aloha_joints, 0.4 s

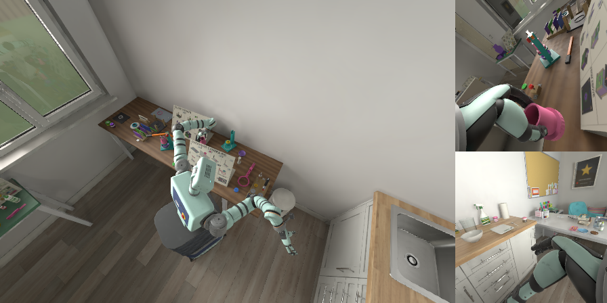R joints 88 13 50 123 -45 -113 84, 395 -543 383, 55 -52 -66, -69 -72 -2, 81, tips 13 -10 103, 18 89 104, 3 90 105. L joints 113 96 -111 88 -127 143 -56, 409 515 162, 1 0 -100, 99 -16 1, 37, tips 13 -14 104, 18 -63 105, 4 -64 106. Torso joints 145. Base. Camera 24 -433 1370, 34 47 -82, 83 -56 2
[1.971, 1.676, -1.939, 1.540, -2.224, 2.496, -0.985, 0.46, 0.013, -0.014, 0.104, 0.018, -0.063, 0.105, 0.004, -0.064, 0.106, 1.537, 0.226, 0.871, 2.143, -0.789, -1.969, 1.463, 1.00, 0.013, -0.010, 0.103, 0.018, 0.089, 0.104, 0.003, 0.090, 0.105, 0.145, 0.000, 0.000, 0.000]

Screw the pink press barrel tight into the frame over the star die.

[2.030, 1.402, -1.958, 1.380, -2.257, 2.499, -1.180, 0.28, 0.014, -0.030, 0.101, 0.017, -0.053, 0.103, 0.004, -0.058, 0.104, 1.538, 0.227, 0.871, 2.144, -0.788, -1.969, 1.462, 1.00, 0.013, -0.010, 0.103, 0.018, 0.089, 0.104, 0.003, 0.090, 0.105, 0.145, 0.000, 0.000, 0.000]
